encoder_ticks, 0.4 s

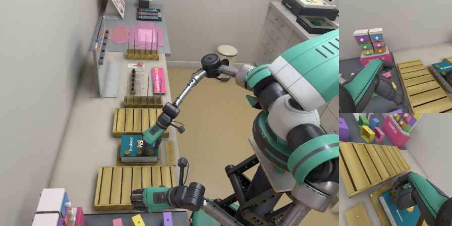R joints 75 62 -92 108 57 -42 31, 502 -187 36, -1 0 -100, 89 46 -1, 15, tips 15 33 123, 24 63 125, 6 64 125, -10 41 57, -22 41 52. L joints 31 24 -14 107 44 -78 37, 547 114 170, 0 -56 -83, -100 0 -1, 96, tips 15 12 123, 21 -106 124, 4 -106 125, -13 -107 122, -28 -104 102. Torso joints 299. Base. Camera 640 631 1001, -18 -73 -65, -98 16 9
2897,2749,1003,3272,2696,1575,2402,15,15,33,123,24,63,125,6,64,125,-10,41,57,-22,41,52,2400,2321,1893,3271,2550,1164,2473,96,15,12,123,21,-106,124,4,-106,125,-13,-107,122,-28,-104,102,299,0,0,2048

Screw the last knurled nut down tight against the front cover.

2849,2641,1051,3314,2423,1189,3034,0,18,52,116,22,54,122,6,54,121,-10,43,56,-22,42,51,2404,2321,1893,3272,2550,1161,2474,96,15,12,123,21,-106,124,4,-106,125,-13,-107,122,-28,-104,102,297,0,0,2048
